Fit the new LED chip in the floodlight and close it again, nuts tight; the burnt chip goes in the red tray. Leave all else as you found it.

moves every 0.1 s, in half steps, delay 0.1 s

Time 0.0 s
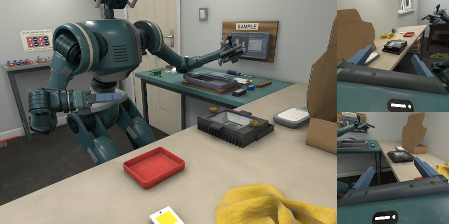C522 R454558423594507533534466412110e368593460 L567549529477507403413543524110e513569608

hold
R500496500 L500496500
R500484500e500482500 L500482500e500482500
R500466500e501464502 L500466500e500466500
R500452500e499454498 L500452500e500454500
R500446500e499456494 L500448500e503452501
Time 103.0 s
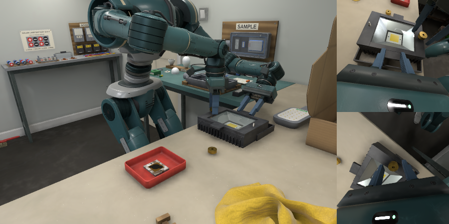C522 R533582449500600500490500599045e482510398 L560585446438557447435500576039e565555545

R502500499500428500460
R500500500500474500500
hold
hold
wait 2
R501500497499548498500e500498500
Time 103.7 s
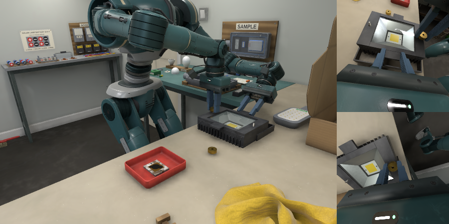C522 R533582449500600500449500586024e482508398 L560585446438557447435500576039e565555545

R501500497499598498500
R501500497499620498500
R501500497499622498500
R502500499499622498500
R502500499499622498500
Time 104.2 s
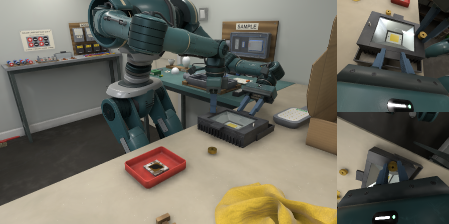C522 R533582449499600500535500594024e482510398 L560585446438557447435500576039e565555545

R502500499498622496500e497508499
R502500499498622496500
R502500499499622498500
R502500499499622498500
R502500499499620498500
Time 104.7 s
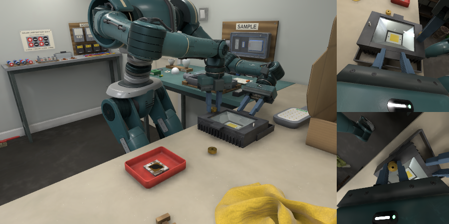C522 R533582449499600500599501510024e481514398 L560585446438557447435500576039e565556545

R504500498498620496500
R504500498498622496500
R504500498498622496500e496510500
R504500498498622496500
R504500498498622496500
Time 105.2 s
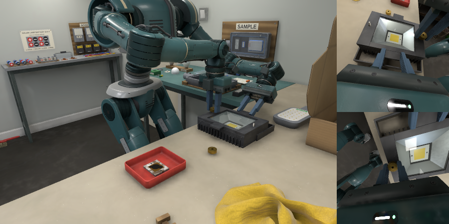C522 R533583449499600500554501416024e480518398 L560585446438557447435500576039e565555545

R504500498498622496500
R504500498498620496500
R504500498498620496500
R504500498498622496500e496514502
R504500498498622496500
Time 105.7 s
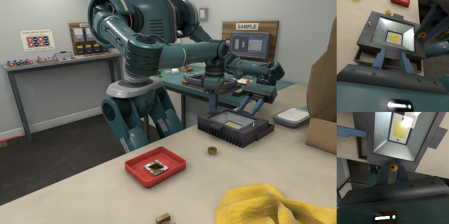C522 R533583449499600501449500414024e478523399 L560585446438557447435500576039e565555545

R504500498498622496500
R504500498499622498500
R504500498499622498500
R504498498499620498500
R505498497499604498530
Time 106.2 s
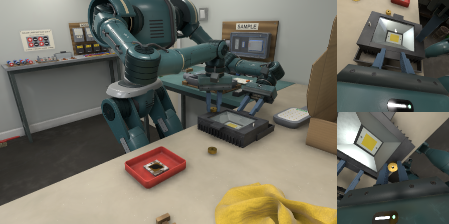C522 R533583449499600500400499508024e477529400 L560585446438557447435500576039e565555545

R505498497499524498500
R504500500499434498500e504482494
R501500502500388500500
R498500501498378501500
R498500501498378501500
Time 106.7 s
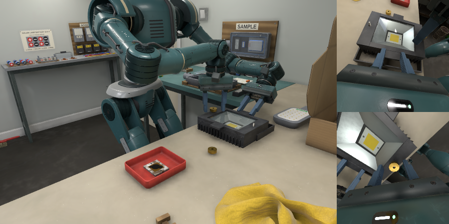C522 R533582449500600500401500484054e477528400 L560585446438557447435500576039e565555545

R500500500501378502500
R500502500501380502500
R500500500499380503500
R500500500498378501500
R502500499500378500500
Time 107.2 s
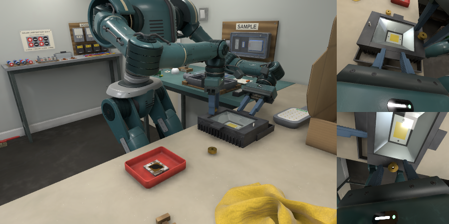C522 R533583449500600500471500404054e479523399 L560585446438557447435500576039e565555545

R497502499501380502500
R500500500499380503500e504476495
R500500500499378503500
R500500500501378502500
R500500500501380502500
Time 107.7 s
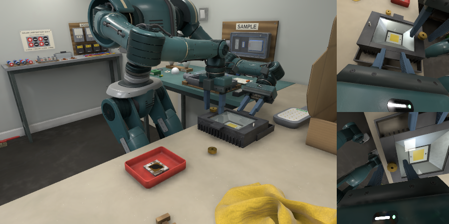C522 R533583449500600500573500431054e480517398 L560585446438557447435500576039e565555545

R500500500500380500500
R500500500500378500500
R499500498499378503500
R502500499499380503500
R500502500499380503500
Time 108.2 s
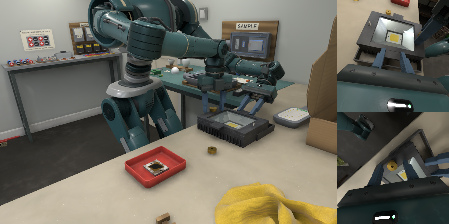C522 R533583449500600500594500534054e481514397 L560585446438557447435500576039e565555545

R500500500501378502500
R500500500501378502500
R500500500501378502500e504478500
R500500500499380503460
R500500500498380501460
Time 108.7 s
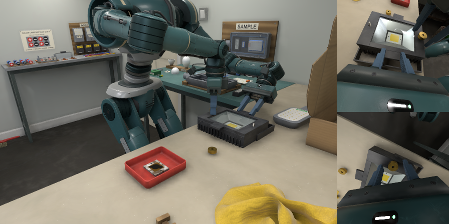C522 R533583449500600500511500599054e482510398 L560585446438557447435500576039e565555545

R500500500501388502460
R500502500501428502460
R502502499500472500465
R501500497
hold
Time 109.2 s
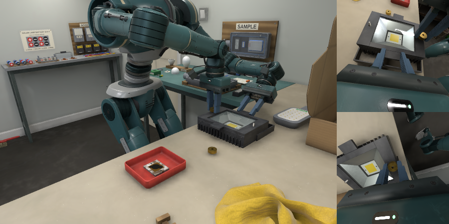C522 R533583449500600500448500586024e483507398 L560585446438557447435500576039e565555545

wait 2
R503500496499550498500
R503500496499600498500
R503500496499622498500
R503500496499624498500
R503500496498624496500
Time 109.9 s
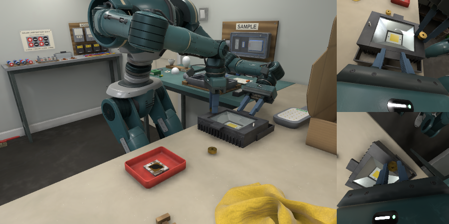C522 R533583449499600500502500600024e482509398 L560585446438557447435500576039e565555545

R503500496498624496500
R504500498498624496500e497508499
R504500498499624498500
R504500498499624498500
R504500498498624496500
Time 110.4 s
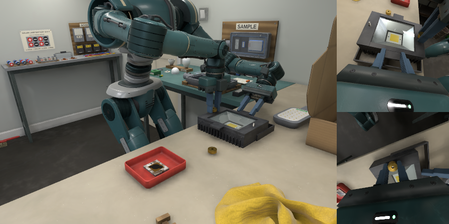C522 R533583449499600500590501543024e481513398 L560585446438557447435500576039e565555545

R504500498498622496500
R504500498498622496500
R504500498498624496500
R504500498498624496500e496512500
R504500498498624496500
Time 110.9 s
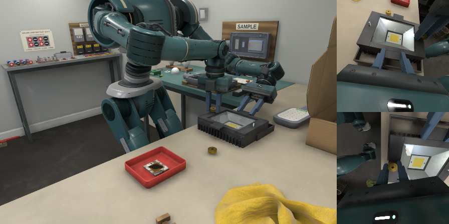C522 R533583449499600500579501439024e480517398 L560585446438557447435500576039e565555545

R505500497498624496500
R505500497498624496500
R505498497498624496500
R505498497498624496500
R505498497498624496500e497514504
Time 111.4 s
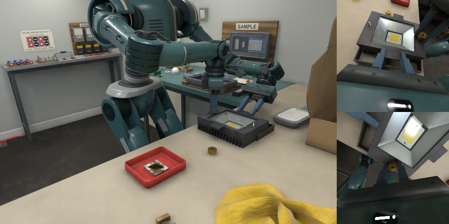C522 R533583449499600501481501402024e479522398 L560585446438557447435500576039e565555545

R505498497496624497500
R505498497496624497500
R505498497498624496500
R505498497498624496500
R505498497498624496500
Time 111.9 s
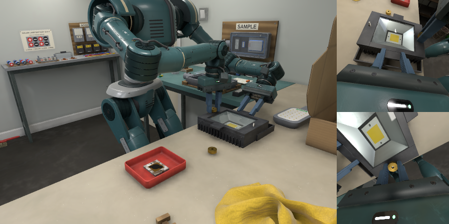C522 R533583449499600501404499474024e477527399 L560585446438557447435500576039e565555545

R505498497499608498510e497516504
R505498497499526498500
R504498498499434498500
R500500500500388500500
R500500500498378501500
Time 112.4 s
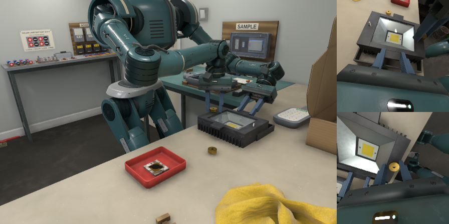C522 R533583449500600500401500516034e477529400 L560585446438557447435500576039e565556545

R500500500498378501500
R500500500501378502500
R500502500501378502500
R499500498499376503500
R500500500498376501500
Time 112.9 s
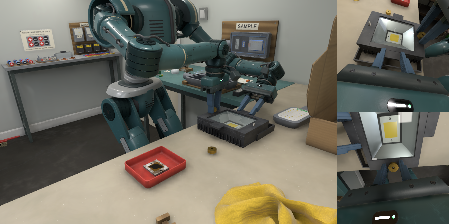C522 R533583449500600500442500418034e479524399 L560585446438557447435500576039e565556545

R500500500500378500500
R500500500501378502500e505476497
R500500500499378503500
R500500500499378503500
R500500500501378502500
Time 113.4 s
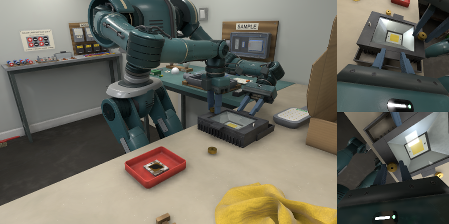C522 R533583449500600500548500413034e480518398 L560585446438557447435500576039e565555545

R500500500501376502500
R500500500501376502500
R500502500501378502500
R502500499501378502500
R500500500500378500500
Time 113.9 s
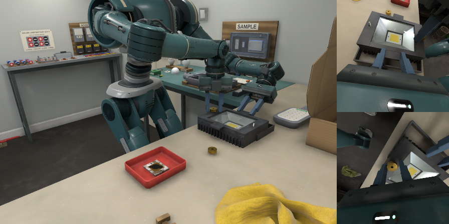C522 R533583449500600500600500506034e481514398 L560585446438557447435500576039e565555545

R499500498498378501500
R499500498499378503500
R500500500499386503466
R500500500501426502500
hold
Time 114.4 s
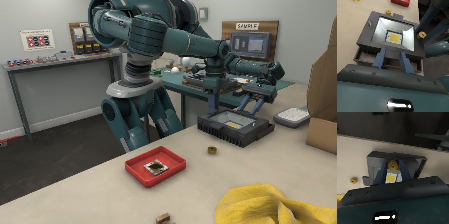C522 R533583449500600500540500591032e482511398 L560585446438557447435500576039e565555545

R501500497500496500500
hold
hold
R501500497499550498500e500498500
R501500497499600498500
R502500499499622498500
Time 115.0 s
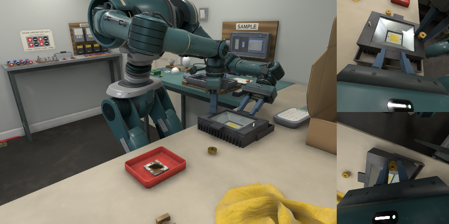C522 R533583449500600500541500591024e482510398 L560585446438557447435500576039e565555545

R502500499499622498500
R502500499499624498500
R503500501498624496500
R503500501498622496500e498510501
R504500500498622496500
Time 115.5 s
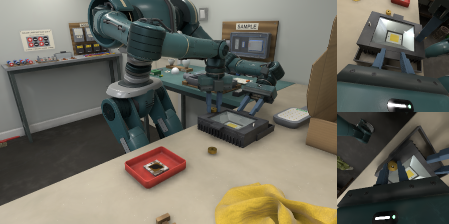C522 R533583449499600500600501503024e481515398 L560585446438557447435500576039e565555545

R505500502500622496500
R507500501500622496500
R507500501500622496500
R507500501498624496500
R508500498497624495500e496516502
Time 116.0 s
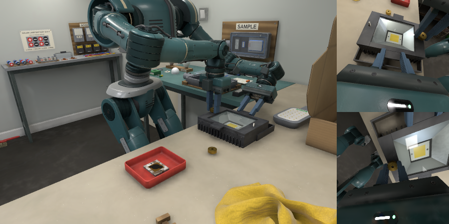C522 R532583449498600501547501412024e480519398 L560585446438557447435500576039e565555545

R508500498497622495500e496512500
R508500498498622496500
R508500498498624496500
R507500496498626496500
R507500496498626496500
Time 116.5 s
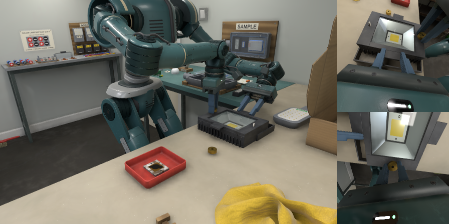C522 R532583449499600501442500419024e479523399 L560585446438557447435500576039e565555545

R505500497498626496500
R503500501499626498500e498518505
R504500503501626497500
R504498503501618497500
R505498502501576497500
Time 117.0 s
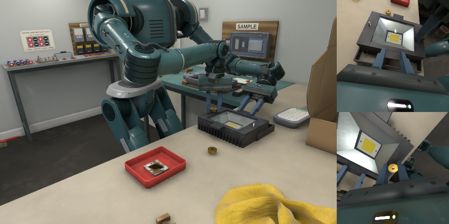C522 R533583448499600500401500517026e477529400 L560585446437557447436500576039e565555545

R505500502501532497500
hold
R506500499
R506500499499500498512
hold
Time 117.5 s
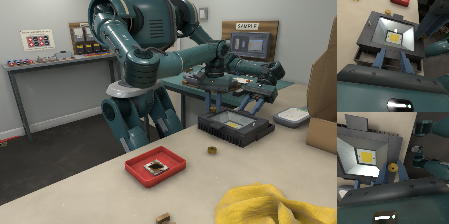C522 R533583449499600500413499549026e477531400 L560585446437557447436500576039e565555545

hold
hold
R498496501
R498478501
R499460498500496500500
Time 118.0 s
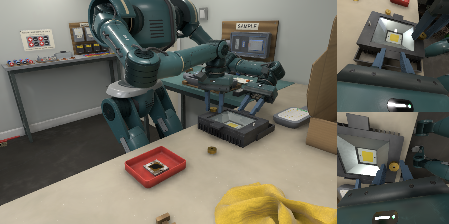C522 R533583449500600500413500549038e477531400 L560585446437557447436500576039e565555545

R498460487501474502500
R495470473501446502500
R490484445500420500500
R483496419498402501500
R481500406499394503500
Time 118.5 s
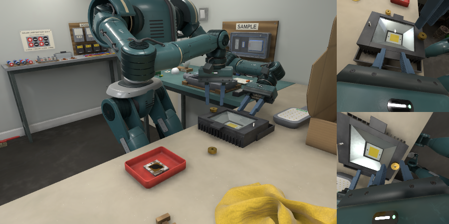C522 R532575443500600500401500516038e474525397 L560585446437557447436500576039e565555545

R482500404499392503500
R482500404501390502500
R482502404501390502500
R483500405501392502500
R483502410500396500500
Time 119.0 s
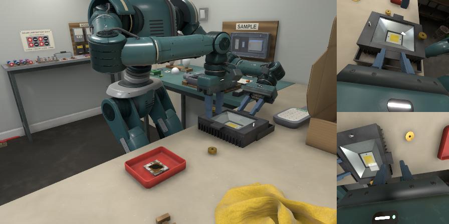C522 R527575417500600500432500427038e458518390 L560585446437557447436500576039e565555545

R484514421500400500500
R487528435500408500500
R493540461500430500500e488502499
R499544485498456501500e501508502
R502530499498478501500e505506502
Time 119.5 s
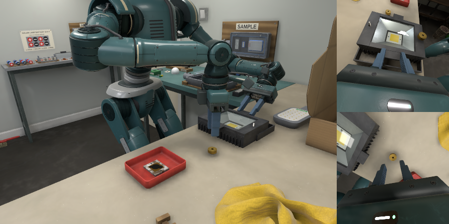C522 R523580398500600501509501400038e450517388 L560585446437557447436500576039e565555545

R501514502
hold
hold
hold
R499526503
R500552504
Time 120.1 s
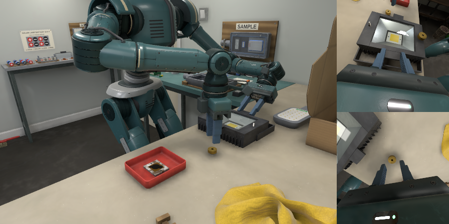C522 R523584398500600500518500402038e451518388 L560585446437557447436500576039e565555545

R500560504
R501548502
R500528500
hold
hold
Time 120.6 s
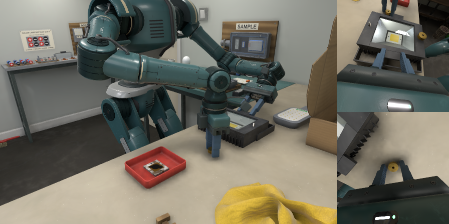C522 R523596399499600500518500402038e452522389 L560585446437557447436500576039e565555545

R500500500502500499462
hold
R500500500500500500500
hold
hold
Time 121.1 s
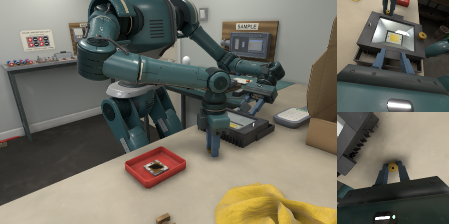C522 R523596398500600500518500402026e452523389 L560585446437557447436500576039e565555545

hold
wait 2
R500480500
R499460498500496500500
R499452498500472500500
R500452500500442500500
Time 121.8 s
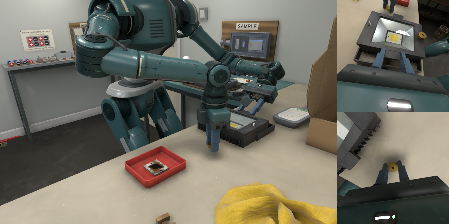C522 R523590398500600500521500402026e451521389 L560585446437557447436500576039e565555545

R504446503501414502500
R512442505501396502500
R529454512501388502500
R545472522500386500500
R559488528500384500500
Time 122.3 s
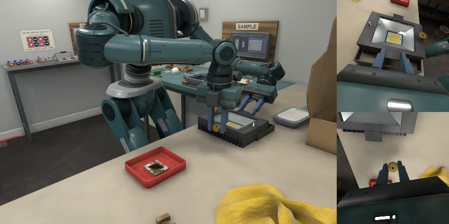C522 R527578400500600500588500453026e453515388 L560585446437557447436500576039e565555545

R567496533500384500500
R570500536500384500500e576492522
R572500535500386500500
R572500535500386500500
R570500536500386500500
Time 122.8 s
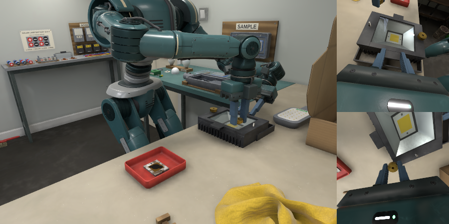C522 R546577409500600500585500553026e472514393 L560585446437557447436500576039e565555545

R567500533500390500500
R560500530500400500500
R548500523500422500500
R532500515500446500500
R517500507500472500500
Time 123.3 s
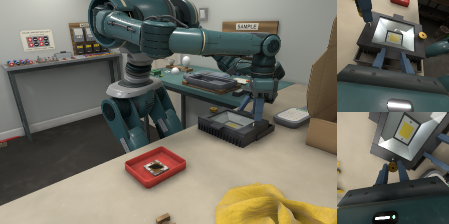C522 R561577417500600500515500599026e488513402 L560585446437557447436500576039e565555545

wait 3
R500500500500500500500
hold
hold
R484508499
R472514499
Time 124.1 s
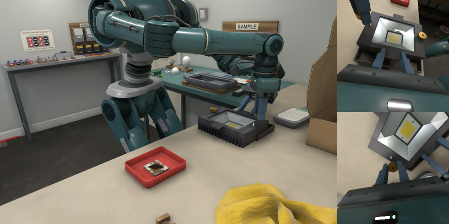C522 R563577417500600500507500600026e490513404 L560585446437557447436500576039e565555545

R476516497
R491512500
R500512500
R500512500
R500514500
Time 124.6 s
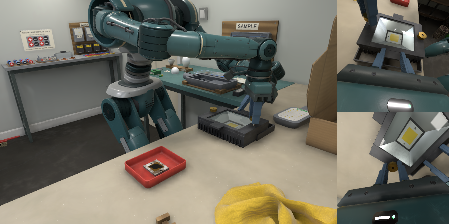C522 R559580417500600500507500600026e487515401 L560585446437557447436500576039e565555545

R500512500
R500514500
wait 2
R503494501
R507478501
R519474502
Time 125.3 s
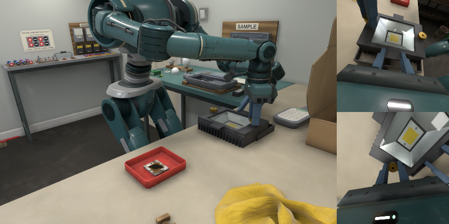C522 R559581417500600500507500600026e487515402 L560585446437557447435500576039e565555545

R523482502
R516494501
hold
hold
hold
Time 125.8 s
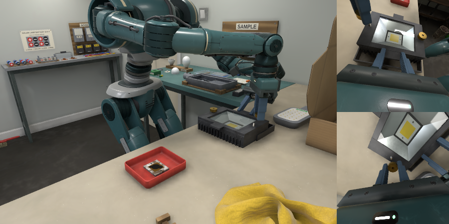C522 R562577417500600500507500600026e490513404 L560585446437557447435500576039e565555545

hold
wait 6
R486506498
R474512498
R479516499
R493514499
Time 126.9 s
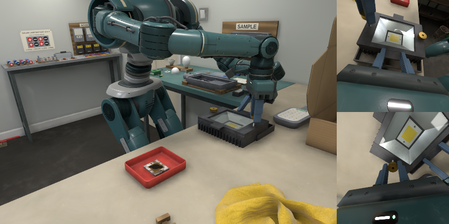C522 R559579417500600500507500600026e487514402 L560585446437557447435500576039e565555545

R500514500
R500512500
R501512502
R500512500
hold
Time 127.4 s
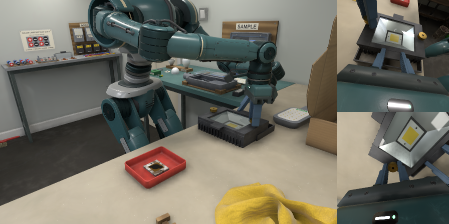C522 R559582417500600500507500600026e487515402 L560585446437557447435500576039e565555545

hold
hold
R500500500500548500500
R500500500499598498500
R500500500499618498500
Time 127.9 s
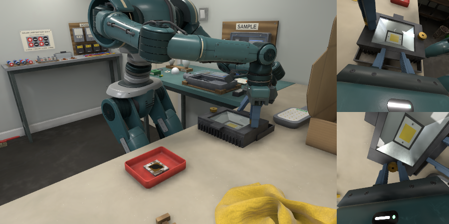C522 R559583417500600500530500595026e487516402 L560585446437557447436500576039e565555545

R502500499499620498500
R502500499500620500500
R502500499499620498500
R502500499497622499500
R504500498499622498500
